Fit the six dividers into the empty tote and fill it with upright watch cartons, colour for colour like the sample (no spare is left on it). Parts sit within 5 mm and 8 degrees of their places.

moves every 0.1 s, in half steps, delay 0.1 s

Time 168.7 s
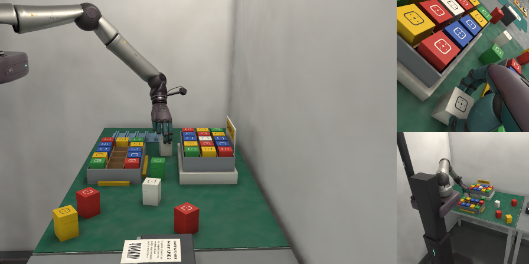C518 R475612595500600500525500403041t515519624i523575625m506575625r491541563l479539557e403500602

R496448496l500500498
R489416489500502500500r500500497l500500498
R475398477i499493499r500501497l500500498
R452404454500506500500
R429426432500510500500r500501497l500501498
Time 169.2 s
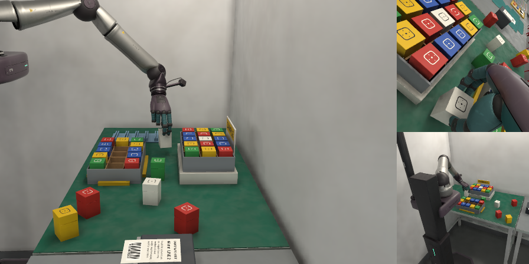C518 R473602594500600500524500403040t515519624i524575625m506575625r490541559l479540554e401490602

R412456415500512502500e473410489
R404478409500514502500e475426487
R401492405500514502500t501512498r500501499l500501499
R399496405500514500500
R399498405500512500500
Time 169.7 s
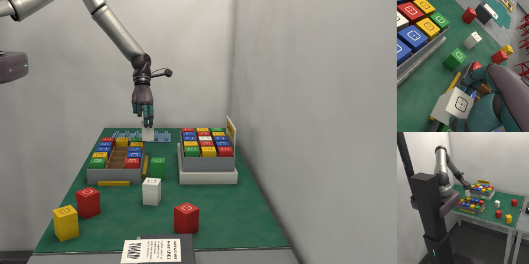C518 R457592578500600500516500401040t515519624i524575625m506575625r490542557l478541552e395471601

R402498409500512500500
R416498420500510500500
R433498437500508500500
R458498460
R477498479
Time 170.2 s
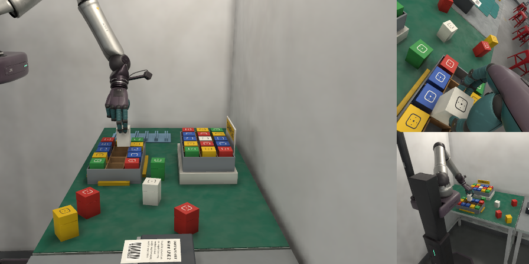C518 R439592561500600501509500400040t515519624i524575625m506574625r490542556l478542551e391464600

hold
hold
hold
R498520498500500502500
R498542498
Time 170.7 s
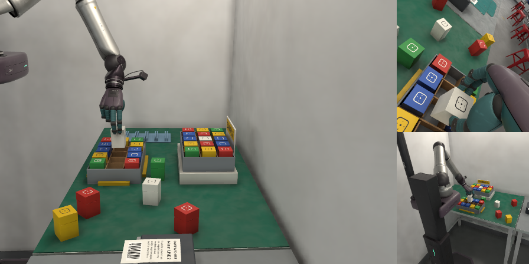C518 R436592558500600500508500400040t515519624i524575625m506574625r490542556l478542551e390463600

R500572498498500502500e531564512
R500588498
R498586498
R496572498t501509499i500495500m500495499
R498546498t500503500i500498500m500498500
